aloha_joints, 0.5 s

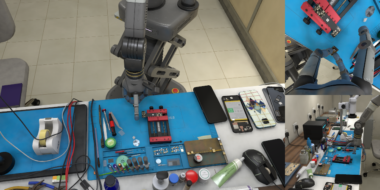R joints -31 50 98 4 24 76, 389 228 799, 10 9 -99, 67 -74 0, 5, tips 0 -8 123, 81 0 119, 0 11 124, -81 0 119. Torso joints 217. Camera 779 556 1507, -48 -36 -80, -62 79 1
[-0.539, 0.872, 1.718, 0.062, 0.419, 1.323, 0.04, 0.000, -0.008, 0.123, 0.081, 0.000, 0.119, 0.000, 0.011, 0.124, -0.081, 0.000, 0.119, 0.217]

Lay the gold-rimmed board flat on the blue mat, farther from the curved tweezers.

[-0.648, 0.861, 1.732, 0.019, 0.415, 1.495, 0.00, 0.000, -0.001, 0.120, 0.080, 0.000, 0.119, 0.000, 0.000, 0.118, -0.080, 0.000, 0.119, 0.217]
